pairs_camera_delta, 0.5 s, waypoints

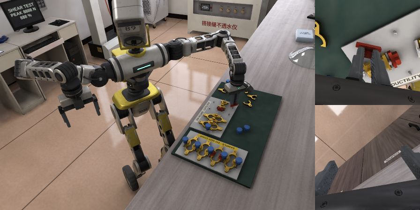R -293 51 904, 8 77 63, 87 -36 34, 110. L 418 -18 1253, 9 77 63, -95 26 -18, 13. Base. Camera 881, -8 -77 -63

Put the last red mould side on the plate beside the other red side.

L: position x=-81 y=+24 z=-20 rotation rx=+4.0 ry=+35.5 rz=+29.3 grip=-13 | base forward=+0 left=+0 turn_left=+0.0
